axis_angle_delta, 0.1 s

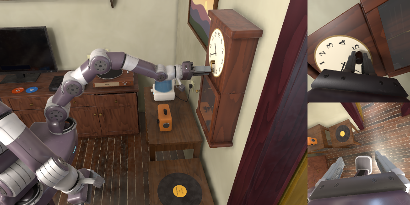R 352 -226 1289, 35 26 -90, 13 -97 -22, 94. L 755 329 1480, 99 15 1, -8 60 -80, 22. Camera 571 -665 1997, -6 81 -58, 100 6 -1

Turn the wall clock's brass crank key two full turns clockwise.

right position: 0.1 0.3 0.1; rotation: -0.94 0.17 -0.30 0.2
left position: -0.2 2.9 -1.1; rotation: 0.99 0.14 0.04 23.4; gripper: 1.3
